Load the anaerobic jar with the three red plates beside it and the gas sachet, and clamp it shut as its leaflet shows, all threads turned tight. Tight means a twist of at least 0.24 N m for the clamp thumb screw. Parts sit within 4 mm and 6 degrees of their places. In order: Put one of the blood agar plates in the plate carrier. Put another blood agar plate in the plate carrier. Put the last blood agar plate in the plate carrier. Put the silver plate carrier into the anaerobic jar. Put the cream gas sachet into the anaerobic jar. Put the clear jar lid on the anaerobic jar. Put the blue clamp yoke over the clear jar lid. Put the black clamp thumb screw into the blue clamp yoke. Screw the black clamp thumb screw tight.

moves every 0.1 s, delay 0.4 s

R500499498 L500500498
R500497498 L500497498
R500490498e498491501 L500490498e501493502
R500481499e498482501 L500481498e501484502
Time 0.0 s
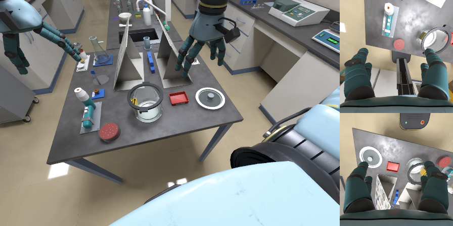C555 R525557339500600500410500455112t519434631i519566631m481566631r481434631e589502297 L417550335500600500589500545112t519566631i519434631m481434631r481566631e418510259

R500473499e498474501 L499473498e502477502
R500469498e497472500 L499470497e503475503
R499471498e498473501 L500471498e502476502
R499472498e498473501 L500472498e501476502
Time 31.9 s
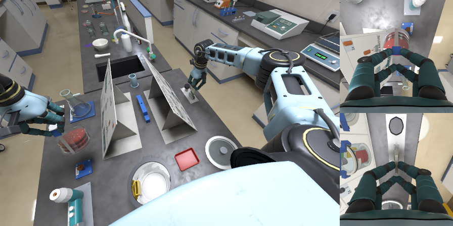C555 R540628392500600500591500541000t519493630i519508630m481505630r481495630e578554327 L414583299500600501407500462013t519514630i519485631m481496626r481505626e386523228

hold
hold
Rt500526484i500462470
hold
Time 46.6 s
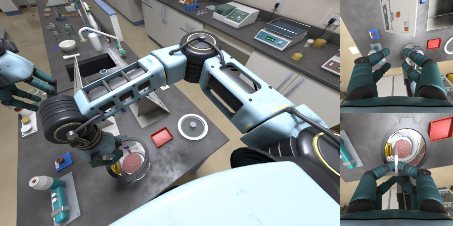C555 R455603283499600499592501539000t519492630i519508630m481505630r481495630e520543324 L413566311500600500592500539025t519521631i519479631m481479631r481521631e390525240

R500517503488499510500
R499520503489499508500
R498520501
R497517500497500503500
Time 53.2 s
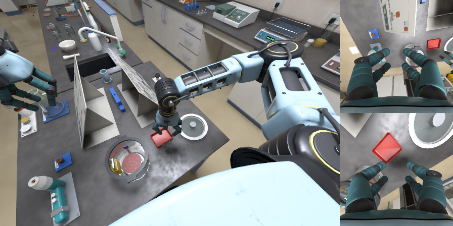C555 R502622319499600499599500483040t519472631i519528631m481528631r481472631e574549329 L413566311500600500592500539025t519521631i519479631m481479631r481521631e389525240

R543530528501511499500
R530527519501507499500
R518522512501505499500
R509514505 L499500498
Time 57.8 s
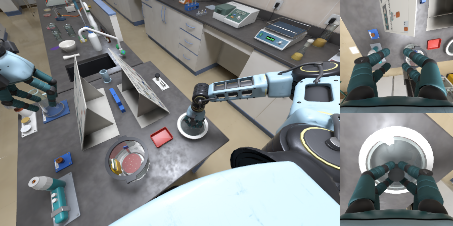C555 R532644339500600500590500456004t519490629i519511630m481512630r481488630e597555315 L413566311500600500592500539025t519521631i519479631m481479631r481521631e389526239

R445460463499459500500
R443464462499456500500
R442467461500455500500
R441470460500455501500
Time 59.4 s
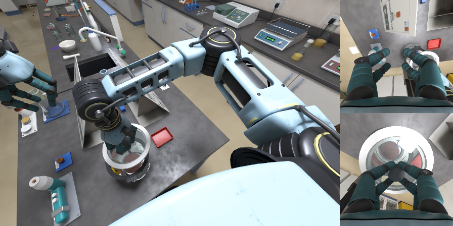C555 R462604294501600500531499595004t519491629i519511630m481512630r481489630e530542328 L413566311500600500592500539025t519521631i519479631m481479631r481521631e390526240

hold
hold
hold
hold
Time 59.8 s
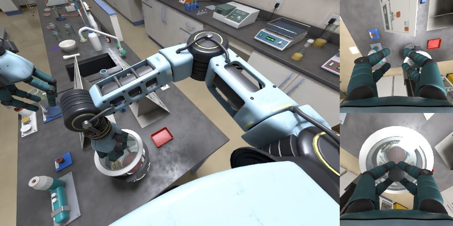C555 R457607291500600500524500597004t519491629i519511630m481512630r481489630e524543326 L413566311500600500592500539025t519521631i519479631m481479631r481521631e390525240

hold
R503498500t498514494i501474485m501475486r501526485
Ri501474485m501475486r501526485
Ri501474485m501475486r501526485
R502499499i501475485m501476486r501525485
Rt499514494i501475486m501476487r501524486
Rt499513494i501476487m501477487r501523487
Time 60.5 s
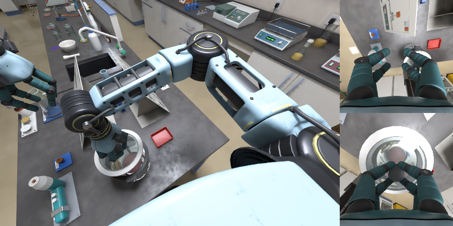C555 R457607291500600500523500597004t519490630i519511630m481512630r481489630e524543326 L413566311500600500592500539025t519521631i519479631m481479631r481521631e389525240

R503505499i501477487m501478488r501523487
R507514498t499512494i501477487m501478488r501523487
R509523498500500501500i501477487m501478488r501522487
R509526498i502477488m501479489r501522488
R507523498i502477487m502478488r501524487
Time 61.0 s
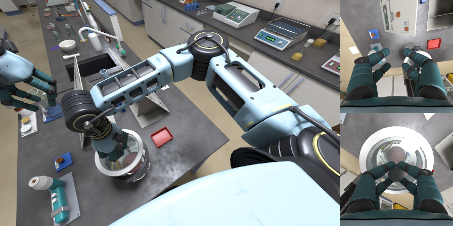C555 R457607291500600500523500597004t519490630i519511630m481512630r481488630e524543326 L413566311500600500592500539025t519521631i519479631m481479631r481521631e389525240

R504518498t498514494i502475486m502476487r501525486
R502513499i502475485m502476486r502526485
R502511499i502475485m502476486r502526485
R501508499i502475486m502476486r502525486
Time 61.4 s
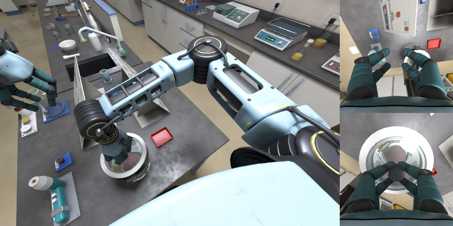C555 R459615290499600500523501597004t519490630i519511630m481512630r481488630e525546327 L413566311500600500592500539025t519521631i519479631m481479631r481521631e389525240

Rt499513494i502476487m502477487r502524487
Ri502476487m502477487r502524487
Ri502477487m502477487r502524487
Ri502477487m502478487r502523487
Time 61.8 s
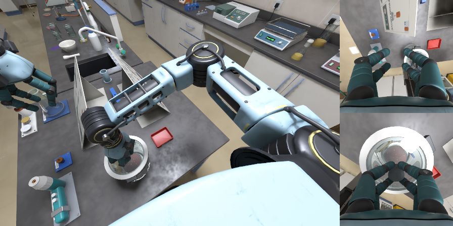C555 R460620290499600500523501597004t519490630i519510630m481512630r481488630e526549327 L413566311500600500592500539025t519521631i519479631m481479631r481521631e389525240

Ri502477487m502478487r502523487
R501497499i502477487m502478487r502524486
R501490499i502476487m502477487r502524486
R505483501501500500500i502476486m502476487r502525486 L506504498
R511479504i502475486m502476487r502525486 L514512494
R523480509i502475486m502476487r502525486 L524523490
R536482514i502476486m502476486r502525485 L533532487
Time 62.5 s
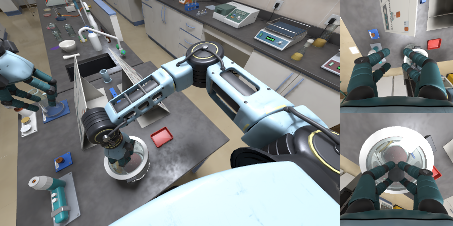C555 R459620290499600500523501597004t519490630i519511630m481512629r481488630e525549327 L413566311500600500592500539025t519521631i519479631m481479631r481521631e389525240

R548484520i502476486m502476487r502525486 L541540484
R559486524i502476487m502477487r502525486 L548547482e499510506
R566489527i502476487m502476487r502525486 L552551480e502511511
R569492528i502476487m502476487r502525486 L553552479e505511516
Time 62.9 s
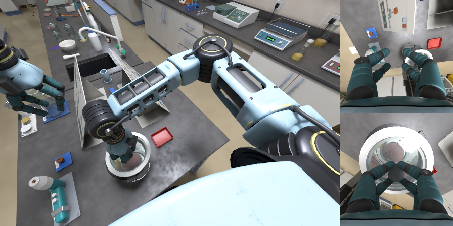C555 R464614292499600501523500597004t519490630i519511630m481512629r481488630e529546328 L418572309500600500592500539025t519521631i519479631m481479631r481521631e389527239

R565495527i502476487m502476487r502525486 L552552479
R557498523t498513494i502476486m502477487r502525486 L550552480
R546503518i502476486m502477487r502525486 L545549481
R533507513i502476487m502477487r502525486 L538545484
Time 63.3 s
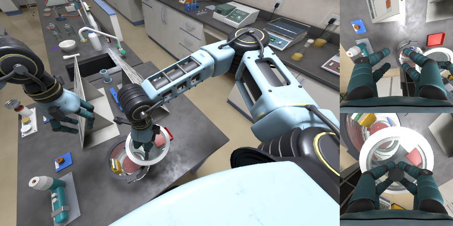C555 R484610300498600500523500597004t519490630i519511630m481512629r481488630e550543332 L434589303499600500592501539026t519521631i519479631m481479631r481521631e388530241

R520508508i502476487m502476487r502525486 L529538487
R509505503500500499500i502476486m502476487r502525486 L520530491
Ri502476486m502476487r502525486 L511520494
Ri502476487m502476487r502525486 L505510496501500499500
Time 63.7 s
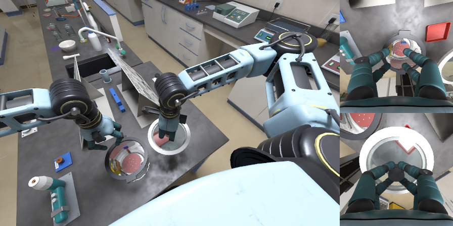C555 R502610309498600500523500597004t519490630i519511630m481512629r481488630e575544328 L450607297499600500592501539026t519521631i519479631m481479631r481521631e391535249

Ri502476487m502476487r502525486
Ri502476487m502476487r502525486
Ri502476487m502477487r502525486
Ri502476487m502477487r502525486
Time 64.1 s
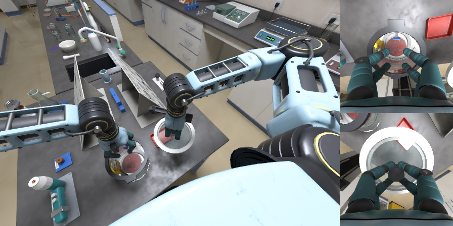C555 R506612310498600500523500597004t519490630i519511630m481512629r481488630e581545326 L457617294500600500592501539025t519521631i519479631m481479631r481521631e395540255

Ri502476487m502477487r502525486
Ri502476487m502476487r502525486 L499500499
R499499498i502476487m502476487r502525486 L498500499
Ri502476487m502476487r502525486
Ri502476487m502477487r502525486
Ri502476487m502477487r502525486
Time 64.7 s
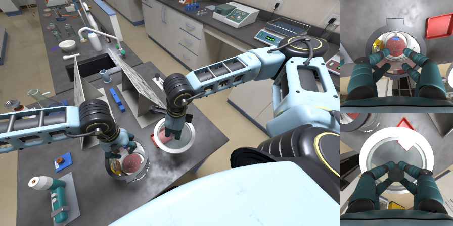C555 R506612310499600500523500597004t519490630i519511630m481512629r481488630e581545326 L458617294500600500592500539025t519521631i519479631m481479631r481521631e395541255

Ri502476487m502477487r502525486
Ri502476487m502476487r502525486
Ri502476487m502476487r502525486 L500501498
Ri502476487m502476487r502525486 L499509499500501500500
Ri502476487m502477487r502525486 L499517500
Ri502476487m502477487r502525486 L498522501500501500500
Ri502476487m502477487r502525486 L498522502500501500500
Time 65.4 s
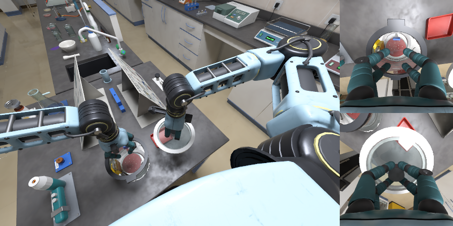C555 R506612310499600500523500597004t519490630i519511630m481512629r481488630e580545326 L457617294500600500592500539025t519521631i519479631m481479631r481521631e395541255

Ri502476487m502476487r502525486 L497520504
Ri502476487m502476487r502525486 L497518505
Ri502476487m502476487r502525486 L498514505
Ri502476487m502477487r502525486 L498510503
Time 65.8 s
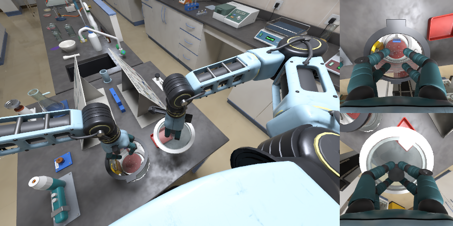C555 R506612310499600500523500597004t519490630i519511630m481512629r481488630e580545326 L457622294500600500592500538025t519521631i519479631m481479631r481521631e395544256

Ri503476487m502477487r502525486 L499505501
Ri503476487m502477487r502525486 L499502500
Ri503476487m502476487r502525486
Ri503476487m503476487r502525486
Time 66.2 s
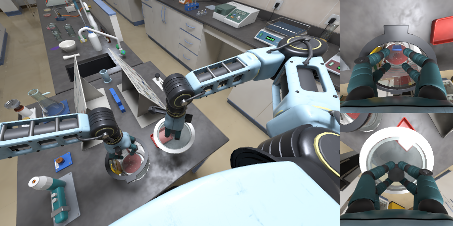C555 R506612310499600500523500597004t519490630i519511630m481512629r481488630e580545326 L456629296500600500593500538025t519521631i519479631m481479631r481521631e396547257

Ri503476487m503476487r502525486
Ri503476487m503477487r503525486 Lt500494500i500505500m500505500r500495500
Ri503476487m503477487r503525486 Lt500490500i500510500m500510500
Ri503476487m503477487r503525486 Lt500495500i500504500m500507500r500495500
Ri503476487m503476487r503525486 Lt500501500i500499500m500505500r500495500
Ri503476487m503476487r503525486 Li500499499m500503500r500495500
